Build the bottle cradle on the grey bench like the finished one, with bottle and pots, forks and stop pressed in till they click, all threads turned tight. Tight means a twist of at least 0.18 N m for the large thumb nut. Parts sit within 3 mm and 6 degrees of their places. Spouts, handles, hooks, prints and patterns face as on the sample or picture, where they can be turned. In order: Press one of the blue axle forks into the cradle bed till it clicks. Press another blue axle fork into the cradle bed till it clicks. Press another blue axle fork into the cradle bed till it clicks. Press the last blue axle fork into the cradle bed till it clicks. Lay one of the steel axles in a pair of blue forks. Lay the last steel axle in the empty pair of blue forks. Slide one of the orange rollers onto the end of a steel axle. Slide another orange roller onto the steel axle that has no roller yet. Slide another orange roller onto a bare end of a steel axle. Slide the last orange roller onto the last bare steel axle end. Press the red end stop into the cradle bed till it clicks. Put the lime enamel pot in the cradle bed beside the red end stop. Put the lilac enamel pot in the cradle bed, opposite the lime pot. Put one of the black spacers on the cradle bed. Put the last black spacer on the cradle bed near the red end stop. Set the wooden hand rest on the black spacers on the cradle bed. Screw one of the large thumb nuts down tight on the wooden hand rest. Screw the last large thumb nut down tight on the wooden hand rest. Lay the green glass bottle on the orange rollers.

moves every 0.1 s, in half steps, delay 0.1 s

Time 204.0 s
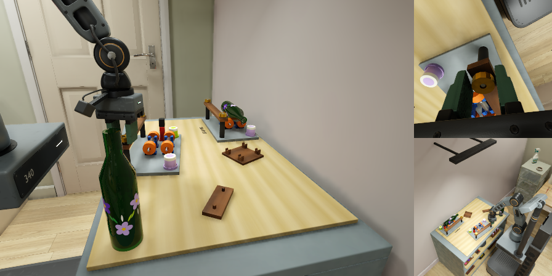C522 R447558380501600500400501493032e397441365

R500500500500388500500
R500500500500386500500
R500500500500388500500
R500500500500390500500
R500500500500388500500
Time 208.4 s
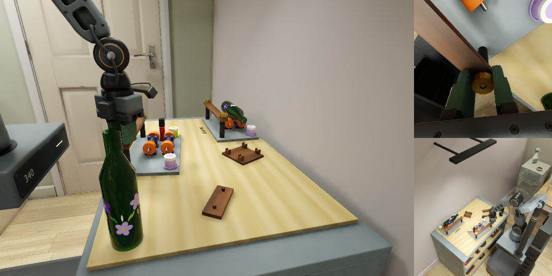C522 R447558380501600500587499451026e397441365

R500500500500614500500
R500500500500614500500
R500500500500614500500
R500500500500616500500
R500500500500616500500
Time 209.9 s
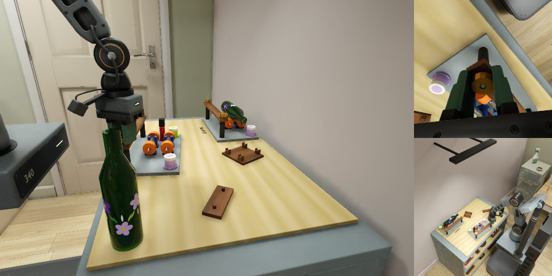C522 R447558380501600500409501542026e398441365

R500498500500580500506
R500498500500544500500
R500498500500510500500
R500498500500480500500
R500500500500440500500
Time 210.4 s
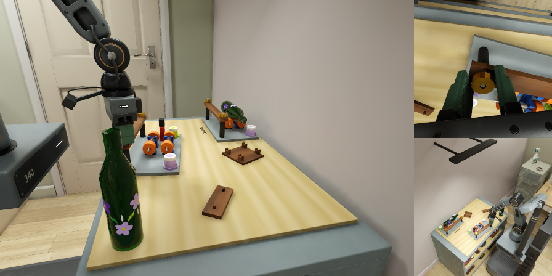C522 R447558380501600500446500584032e397441365

R500500500500406500500
R500500500500390500500
R500500500500388500500
R500500500500388500500
R500500500500388500500
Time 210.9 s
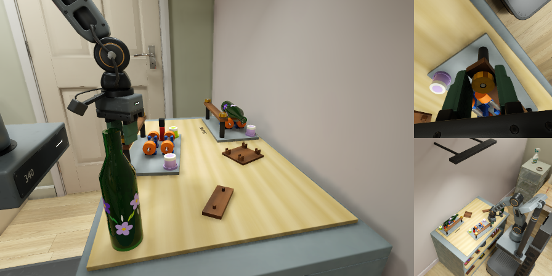C522 R447558380501600500401501514032e397441365

R500500500500388500500
R500500500500388500500
R500500500500388500500
R500500500500386500500
R500500500500386500500
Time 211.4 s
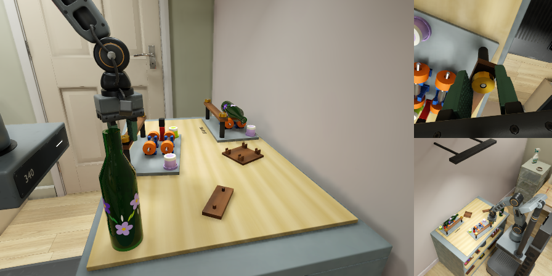C522 R447558380501600500428501431032e397441365

R500500500500388500500
R500500500500386500500
R500500500500386500500
R500500500500388500500
R500500500500388500500
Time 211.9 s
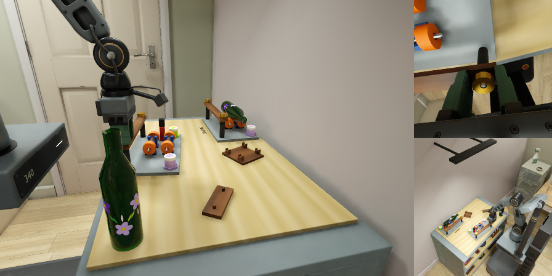C522 R447558380501600500521500402032e397441365

R500500500500388500500
R500500498500386500500
R500500498500386500500
R500500500500388500500
R500500500500390500500
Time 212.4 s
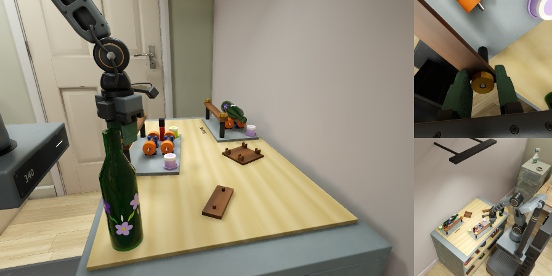C522 R447558380501600501597500475032e398441365

R500500500500388498500
R502500500500386498500
R500500500500386500500
R500500500500388500500
R500500500500386500500
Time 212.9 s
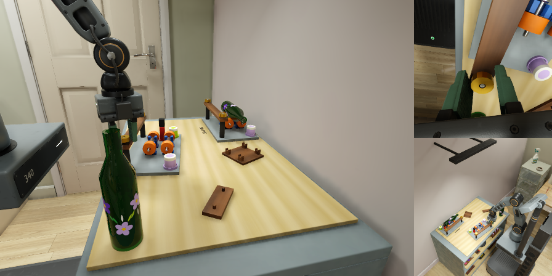C522 R447558380501600500579499561032e398441365

R500500500500388498500
R500500500500394500488
R500498500500424500500
R500500500500458500500
R500500500500484500500
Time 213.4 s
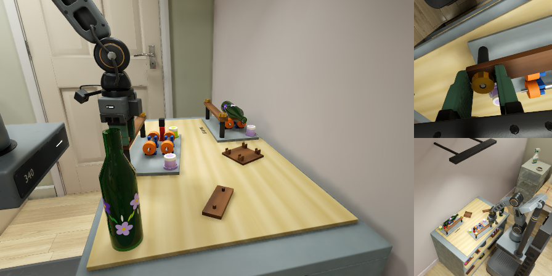C522 R447558380501600500500500600032e398441365

R500500500500494500500
hold
hold
R500500500500500500494
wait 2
R500500500500546500500
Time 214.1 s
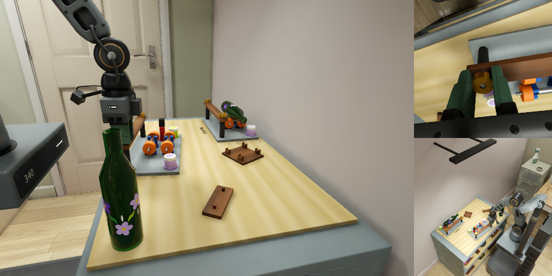C522 R447558380501600500492500600024e398441365

R500500500500592500500
R500500500500614500500
R500500500500614500500
R500500500500614500500
R500500500500614500500
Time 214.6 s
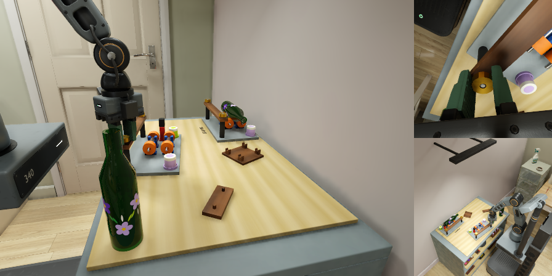C522 R447558380501600500568499573024e398441365

R500500500500614500500
R500498500500614500500
R500498500500616500500
R500498500500614500500
R500498500500614500500
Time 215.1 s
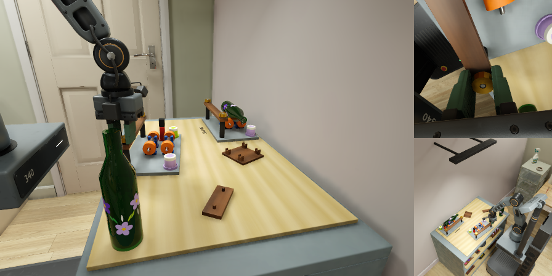C522 R447558380501600500598499480024e397441365

R500498500500614500500
R500498500500614500500
R500498500500616500500
R502498500500614500500
R502498500500612500500
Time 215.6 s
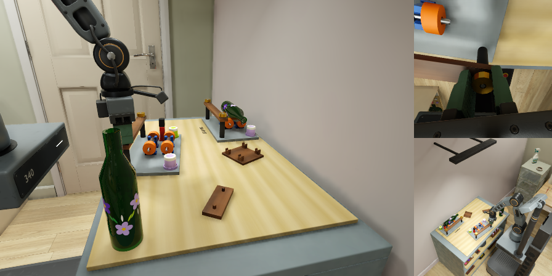C522 R447558380501600500534500406024e397441365

R502498500500616500500
R502498500500616500500
R502498500500616500500
R502498500500614500500
R500498500500614500500
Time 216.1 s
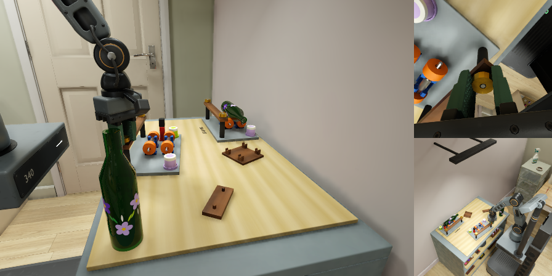C522 R447558380501600500429501429024e398441365

R500498500500614500500
R500498500500614500500
R500498500500614500500
R500498500500614500500
R500498500500614500500
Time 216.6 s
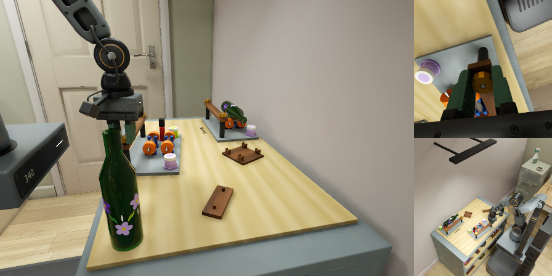C522 R447558380501600500401501513024e398441365

R500498500500616500500
R500498500500608500510
R500498500500580500508
R500498500500544500500
R500498500500510500500
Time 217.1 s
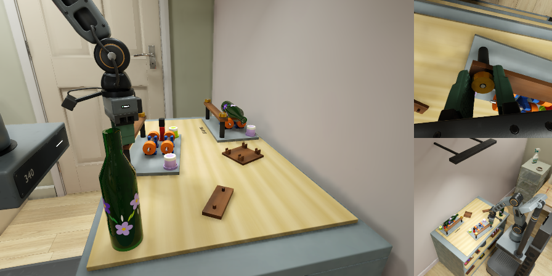C522 R447558380501600500448500585032e398441365

R500500500500480500500
R500500500500440500500
R500500500500406500500
R500500500500392500500
R500500500500388500500
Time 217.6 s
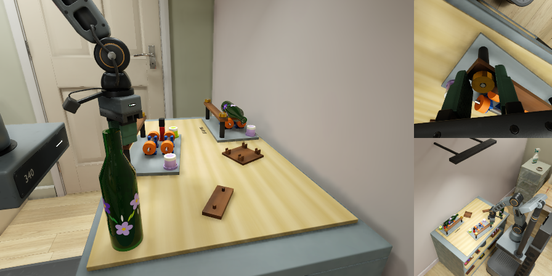C522 R447558380501600500415501552032e398441365

R500500500500388500500
R500500500500388500500
R500500500500386500500
R500500500500388500500
R500500500500386500500
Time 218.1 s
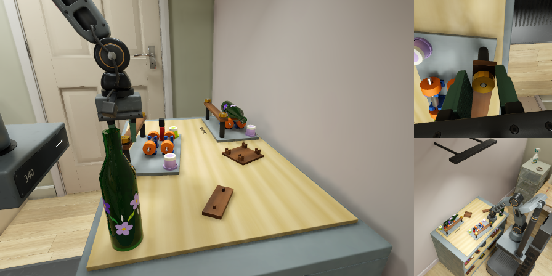C522 R447558380501600500410501456032e398441365

R500500500500386500500
R500500500500386500500
R500500500500388500500
R500500498500388500500
R500500498500388500500
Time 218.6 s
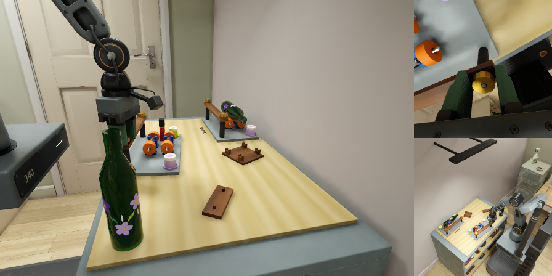C522 R447558380501600500500500400032e397441365

R500498500500386500500
R500498500500386500500
R500500500500388500500
R500500500500388500500
R500500500500386500500
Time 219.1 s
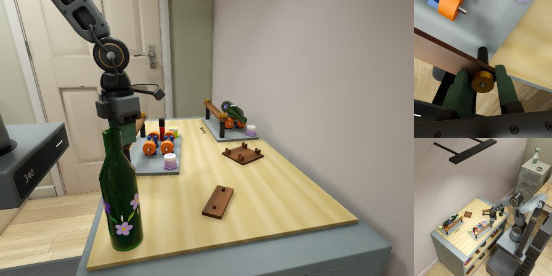C522 R447558380501600501579500438032e397441365

R500500500500386500500
R500500500500388500500
R500500500500386498500
R500500500500388498500
R500500500500390500500
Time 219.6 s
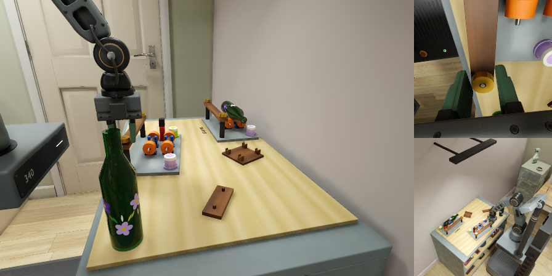C522 R447558380501600501594499535032e397441365

R500500500500388500500
R500500500500388500500
R500500500500388500500
R500500500500394500487
R500500500500424498500
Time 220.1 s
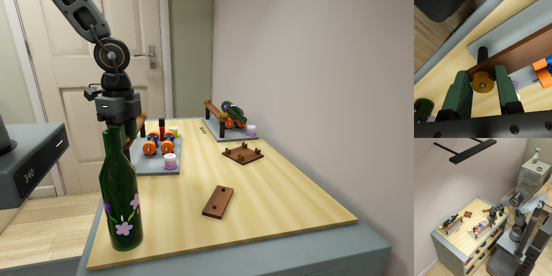C522 R447558380500600500521500598032e398441365

R500500500500458498500
R500500500500482500500
hold
hold
R500500500500500500493
R500500500500500500504
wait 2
R500500500500546500500
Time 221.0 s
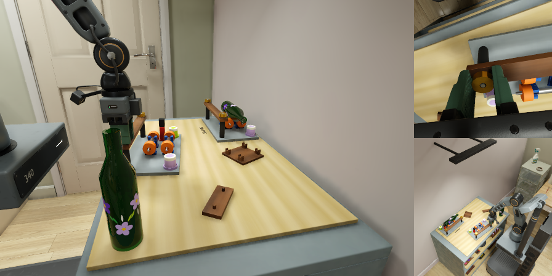C522 R447558380501600500492500600025e397441365

R500500500500592500500
R500500500500614500500
R500500500500614500500
R500500500500614500500
R500500500500614500500
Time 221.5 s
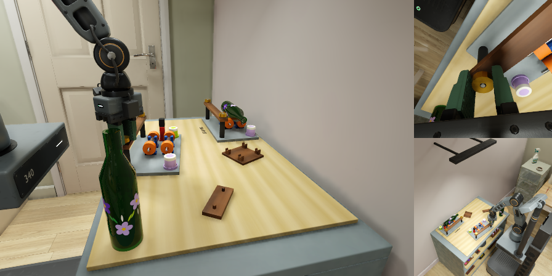C522 R447558380501600500568499573025e397441365

R500500500500614500500
R500500500500614500500
R500500500500614500500
R500500500500614500500
R500498500500614500500
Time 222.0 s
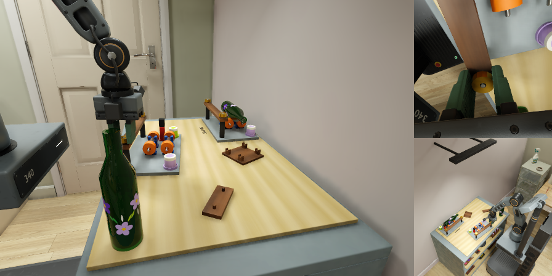C522 R447558380501600500600499491025e398441365

R500498500500614500500
R500498500500614500500
R500498500500616500500
R500498500500616500500
R500498500500614500500
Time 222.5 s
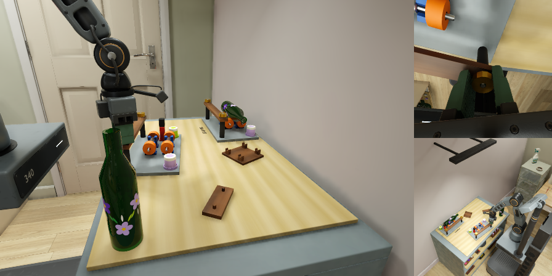C522 R447558380501600500544500410025e398441365

R500498500500612500500
R500498500500616500500
R500498500500616500500
R500498500500614500500
R500498500500614500500
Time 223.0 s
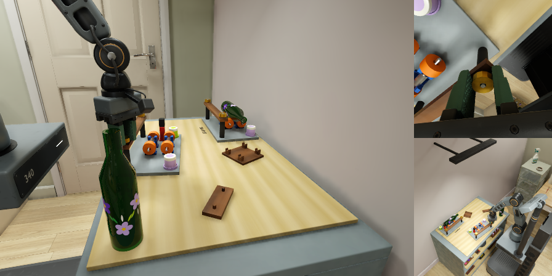C522 R447558380501600500445501416025e398441365

R500498500500614500500
R500498500500614500500
R500500500500492500500
R500500500500446500500
hold
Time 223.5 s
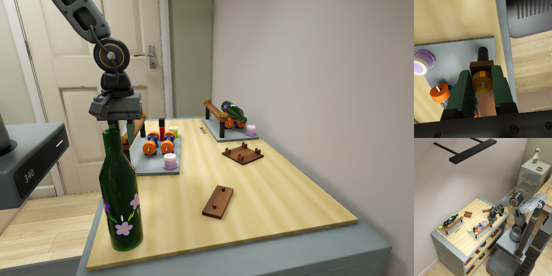C522 R447558380501600500408501462024e398441365

hold
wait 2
R500500500500508500500
R500500500500516500500
R500500500500524500500
R500500500500524500500
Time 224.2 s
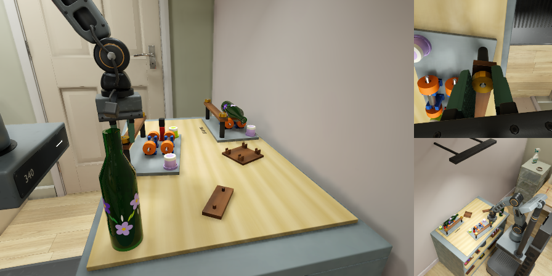C522 R447558380501600500407501463024e398441365

R500500500500516500500
hold
hold
R500500500500504500500
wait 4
R500500500500502500512
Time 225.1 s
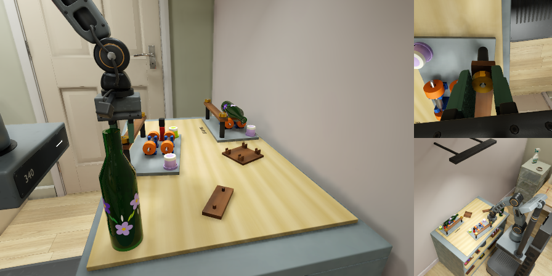C522 R447558380501600500404501472024e398441365

hold
hold
hold
R500500500500502500500
hold
R500496500
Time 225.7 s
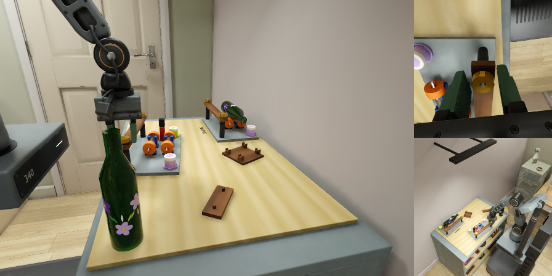C522 R447558380501600500404501473036e398441365

R500478498500498500500
R502458496502494502500
R507440490506484508500
R515432479511474511500
R524430465513468511500
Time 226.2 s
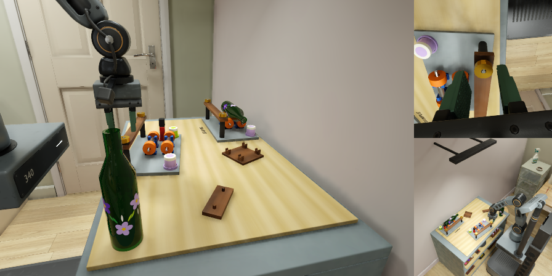C522 R447548378497600503406499466036e392439362

R529434452513466513500
R537442442511466513500
R538450436511466513500
R538460430513466513500
R538466426513464513500
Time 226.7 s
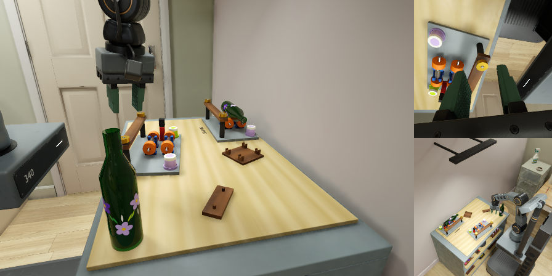C522 R456532362483598512423494437036e393439357

R536472424511464513500
R534476422511464513500
R532482422513466513500
R530486422513466513500
R526490422511464513500
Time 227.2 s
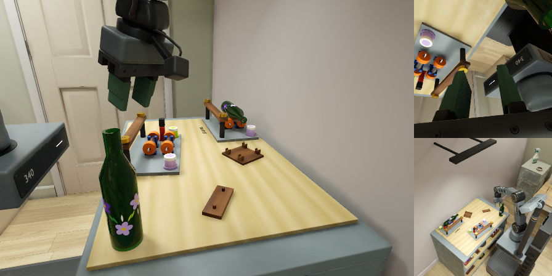C522 R464526344468594515444495417036e404443352

R522494425511464511500
R518498429511468511500
R514500435511470511500
R509502449507476510500
R504502464504482506500
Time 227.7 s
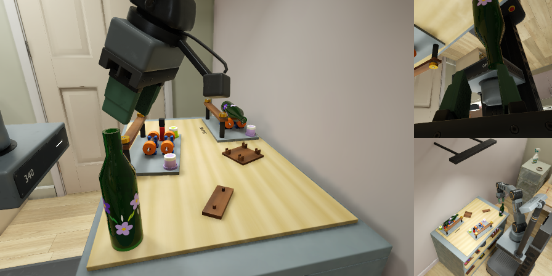C522 R469525325454588513471499404036e416450344

R501500482
hold
R500500500500500500500
hold
R498504500
R490518503
